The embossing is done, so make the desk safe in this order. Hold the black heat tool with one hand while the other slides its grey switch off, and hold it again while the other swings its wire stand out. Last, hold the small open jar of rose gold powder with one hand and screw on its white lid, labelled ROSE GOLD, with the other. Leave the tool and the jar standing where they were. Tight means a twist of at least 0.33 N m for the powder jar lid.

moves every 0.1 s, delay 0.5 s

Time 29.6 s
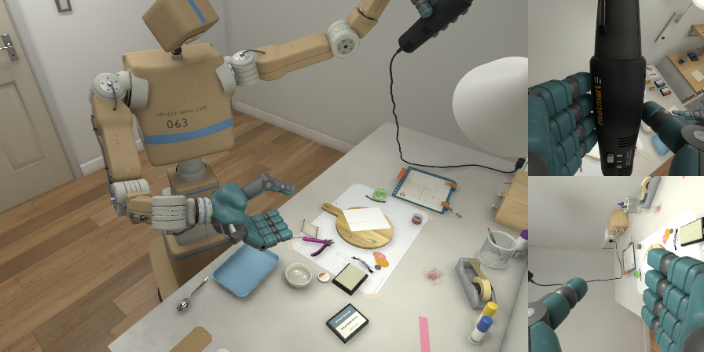C536 R507638409592523531481597484075t500448680i543549684m514549684r486549684l457549684e399660447 L610543492511555417411468467057t500545680i543462684m514462684r486462684l457462684e565578563

hold
L502499503500499501500
L508501506501497500500
L517505511503494499500
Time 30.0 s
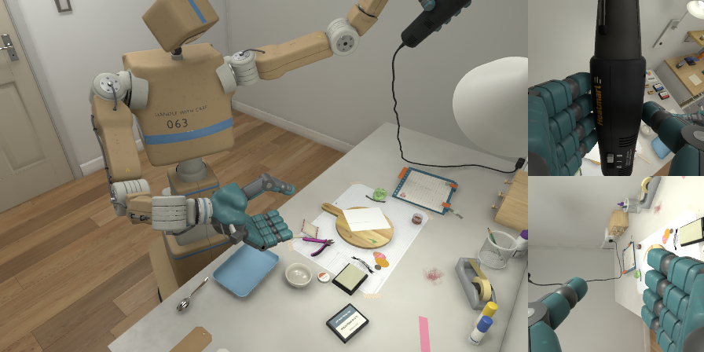C536 R507638409592523531481597484075t500448680i543549684m514549684r486549684l457549684e399660447 L611541493511553416411467467057t500545680i543462684m514462684r486462684l457462684e564576563

L525507517504492498500
L531510522505490498500
L535512525507488498500
L536512528508487498500
L534512530509487498500
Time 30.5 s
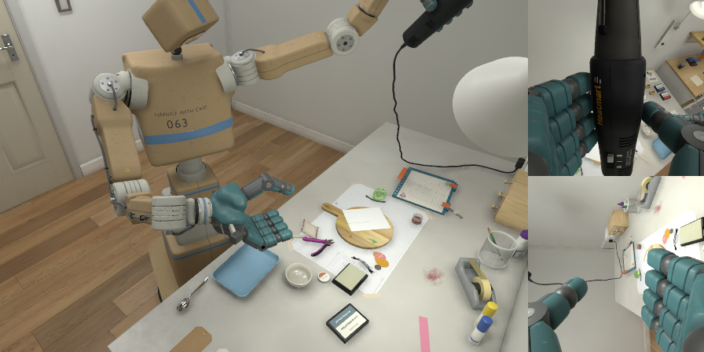C536 R507638409592523531481597483075t500448680i543549684m514549684r486549684l457549684e399660447 L613542494513554417412468466057t500545680i543462684m514462684r486462684l457462684e564576563

L531512533511486498500
L527511535512486498500
L523510538513487498500
L519510540514487499500
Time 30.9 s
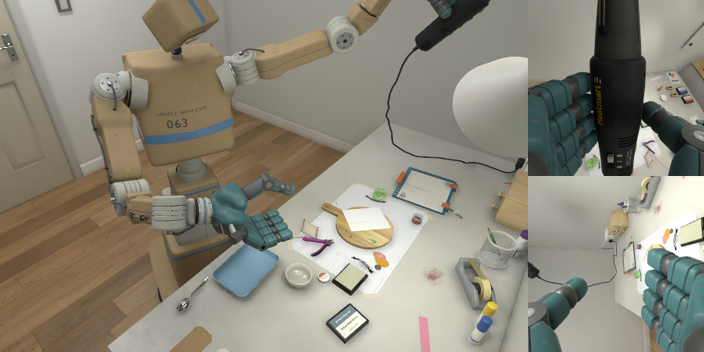C536 R507638409592523531481597483075t500448680i543549684m514549684r486549684l457549684e399660447 L628547502525560424417474452057t500545680i543462684m514462684r486462684l457462684e563574563

L514509540514486500500
L509508540515487500500
L506508540515487501500
L503508540515487501500
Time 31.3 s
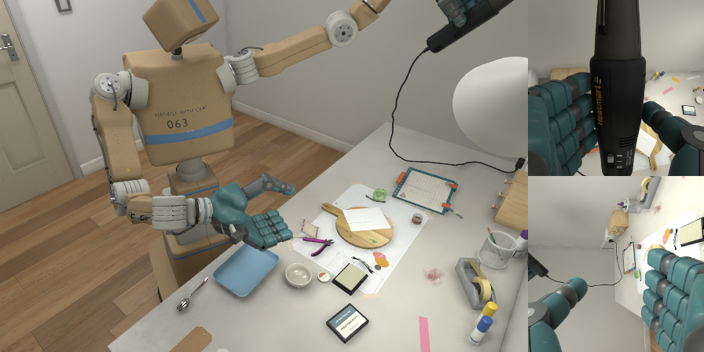C536 R507638409592523531481597484075t500448680i543549684m514549684r486549684l457549684e399660447 L643554516539569440427484434057t500545680i543462684m514462684r486462684l457462684e561569561

L500508540515488501500
L499508541515488501500
L498508540515488502500
L497508540515488502500
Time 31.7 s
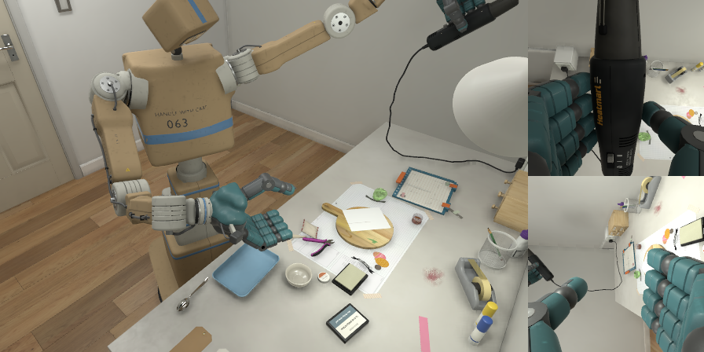C536 R507638409592523531481597484075t500448680i543549684m514549684r486549684l457549684e399660447 L651559533548579463440499420057t500545680i543462684m514462684r486462684l457462684e558562560

L494507539515488502500
L493507540516488502500
L492507540515488502500
L491508539515488503500
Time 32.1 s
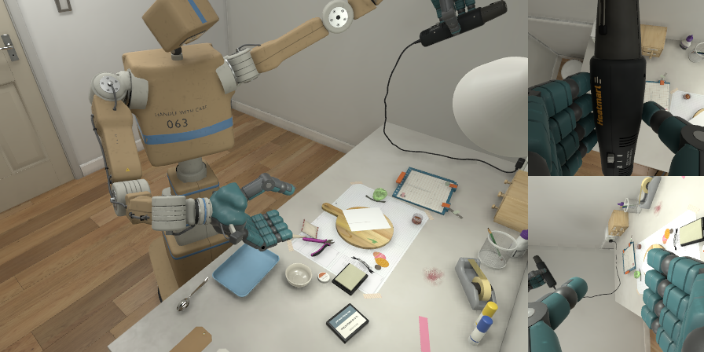C536 R507638409592523531481597483075t500448680i543549684m514549684r486549684l457549684e399660447 L654563551551586489455516412057t500545680i543462684m514462684r486462684l457462684e557559560

L490508540515488503500
L489507538514489503500
L489507535513490503500
L490506529511491503500
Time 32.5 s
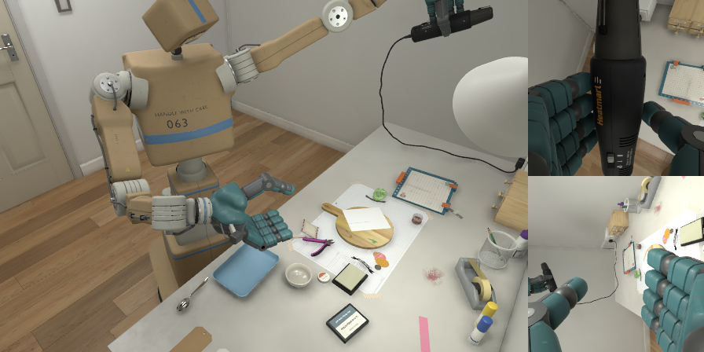C536 R507638409592523531481597483075t500448680i543549684m514549684r486549684l457549684e399660447 L655567568547587517469534411057t500545680i543462684m514462684r486462684l457462684e557559560

L491504521508494502500
L491501512505496501500
L492500506503498500500
hold
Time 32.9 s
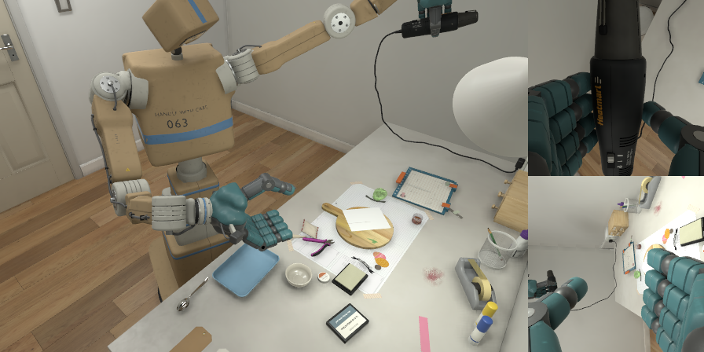C536 R507638409592523531481597483075t500448680i543549684m514549684r486549684l457549684e399660447 L653570586539582542483551416057t500545680i543462684m514462684r486462684l457462684e559563561

L493500501
hold
hold
hold
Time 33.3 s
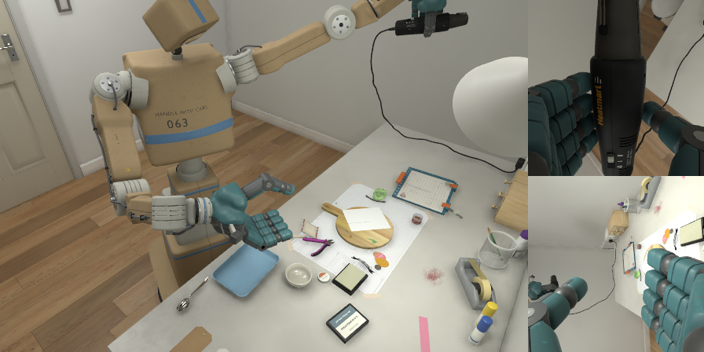C536 R507638409592523531481597483075t500448680i543549684m514549684r486549684l457549684e399660447 L652573596532577555489561422057t500545680i543462684m514462684r486462684l457462684e559564562

hold
hold
L494499500
L494496497
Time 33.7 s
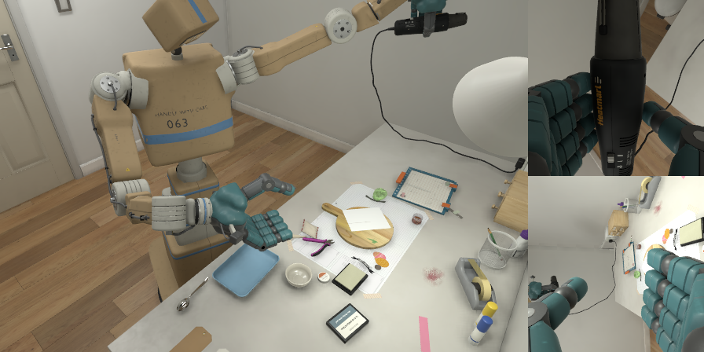C536 R507638409592523531481597484075t500448680i543549684m514549684r486549684l457549684e399659447 L651573596531576556489562422057t500545680i543462684m514462684r486462684l457462684e560567562

L493493492500501499500
L491486483498503498500
L491481478497504497500
L489474470496504496500
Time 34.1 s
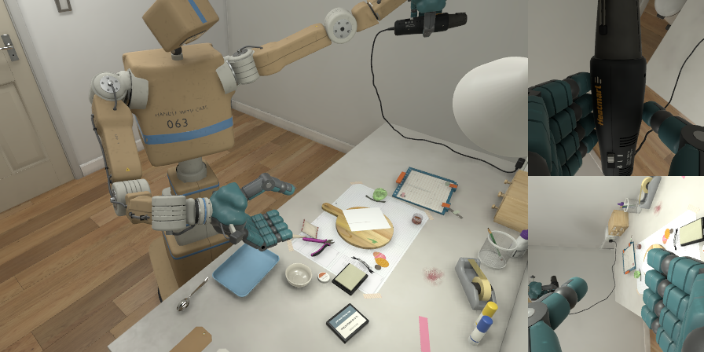C536 R507638409592523531481597483075t500448680i543549684m514549684r486549684l457549684e399659447 L651573596531577556489562422057t500545680i543462684m514462684r486462684l457462684e560567562

L487470465496505495500
L485467462495506494500
L485467462494505494500
L484469462494505495500
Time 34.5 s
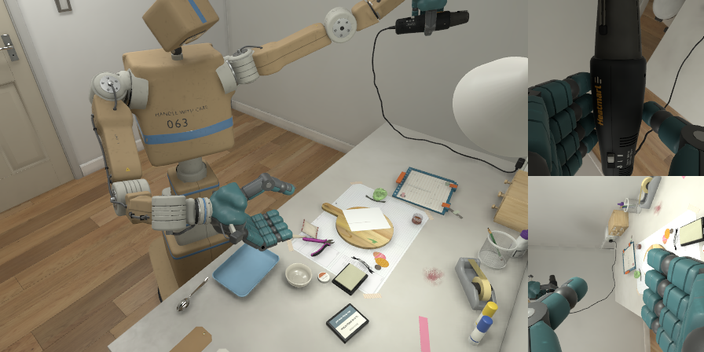C536 R507638409592523531481597483075t500448680i543549684m514549684r486549684l457549684e399660447 L651570592534577555488561421057t500545680i543462684m514462684r486462684l457462684e560565560

L483470460494505495500
L483473458494505495500
L483476456493505495500
L483480455493505495500
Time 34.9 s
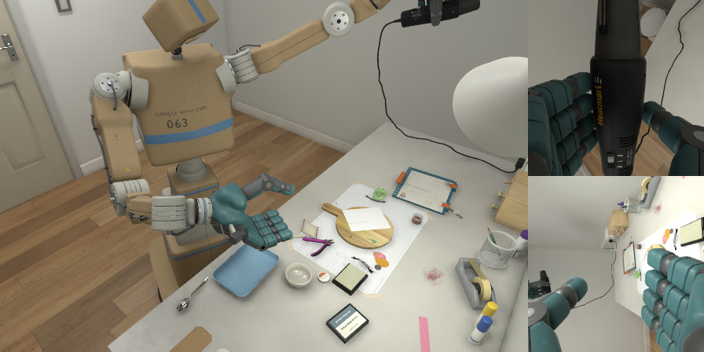C536 R507638409592523531481597484075t500448680i543549684m514549684r486549684l457549684e399660447 L648557577543577546487556418057t500545680i543462684m514462684r486462684l457462684e556560554

L483484455492505496500
L484488454492506497500
L483489453492506497500
L483493452491505498500
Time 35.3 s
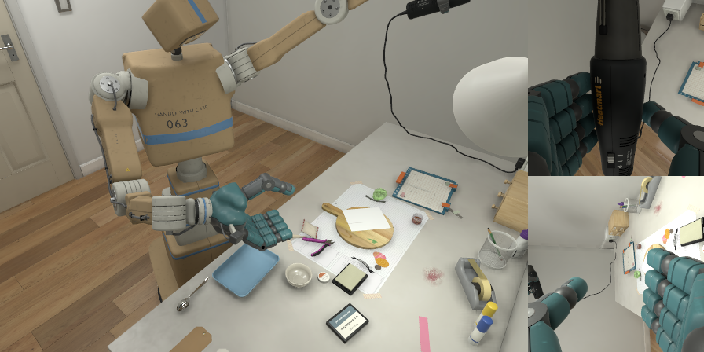C536 R507638409592523531481597484075t500448680i543549684m514549684r486549684l457549684e399660447 L643544559552578536485550415057t500545680i543462684m514462684r486462684l457462684e549549548

L483497451491505499500
L483500452490505500500i500513497m500513497r500513497l500514496
L484504453490505501500
L485508454490505502500
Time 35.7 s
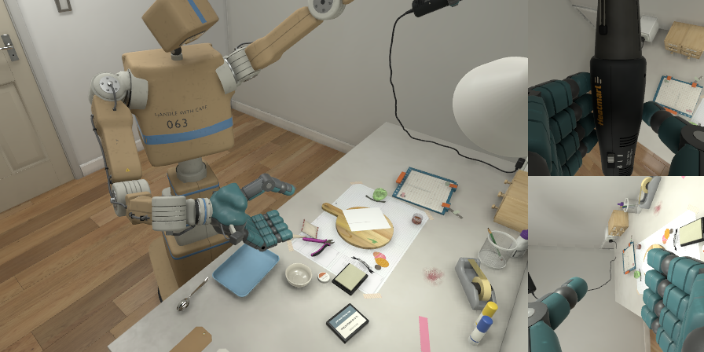C536 R507638409592523531481597484075t500448680i543549684m514549684r486549684l457549684e399660447 L638537538559577522481541411057t500545680i543462684m514462684r486462684l457462684e544545541

L486512453490505503500
L487517455491506504500e504515485
L487521456491506505500e508520484
L490525459491506506500e506518488
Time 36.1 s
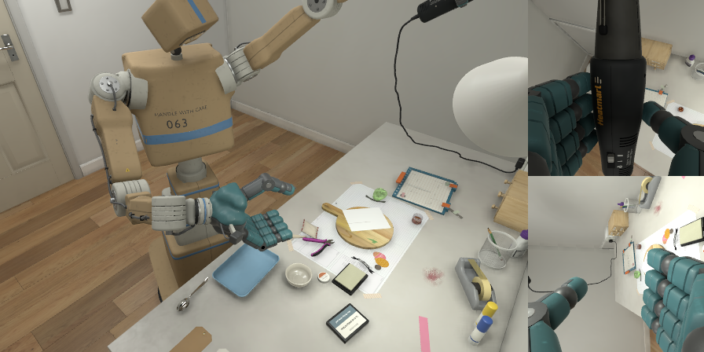C536 R507638409592523531481597484075t500448680i543549684m514549684r486549684l457549684e399660447 L632535515562578508475529408057t500545680i543462684m514462684r486462684l457462684e539543535

L490528461491507507500e505515490
L489530464491507508500e507517491
L489533465492507509500e507519492
L489537468493508510500e510523493
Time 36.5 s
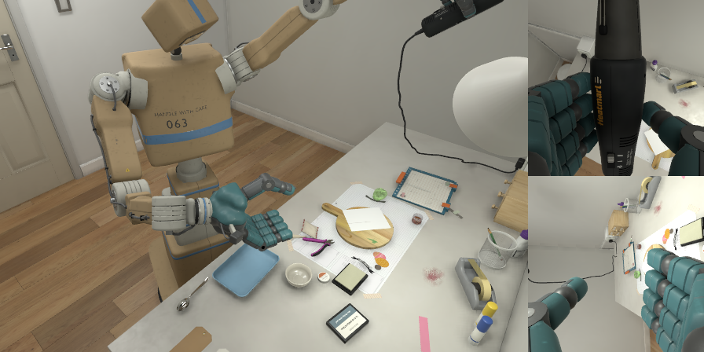C536 R507638409592523531481597483075t500448680i543549684m514549684r486549684l457549684e399659447 L628540494559581492467515407057t500545680i543462684m514462684r486462684l457462684e538544529

L489539470493508510500e511527493
L488542473493508510500e513531494
L487542475493509510500
L485542478494509510500
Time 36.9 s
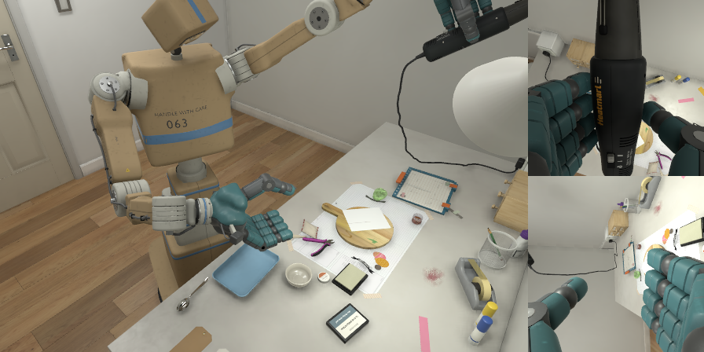C536 R507638409592523531481597484075t500448680i543549684m514549684r486549684l457549684e399660447 L625552475549584476458499409057t500545680i543462684m514462684r486462684l457462684e541552524

L483542481494509510500
L479543484494509510500
L477543486495510510500
L473541488496510509500
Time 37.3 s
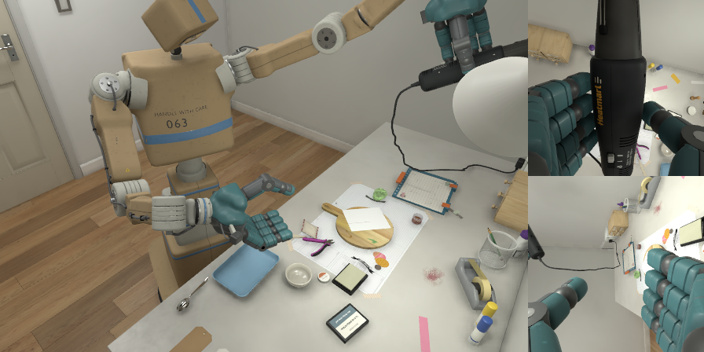C536 R507638409592523531481597484075t500448680i543549684m514549684r486549684l457549684e399660447 L622569459533587463449484416057t500545680i543462684m514462684r486462684l457462684e548565521

L469539489497510508500
L465537490497510508500
L463534492498510508500
L461532494499510508500
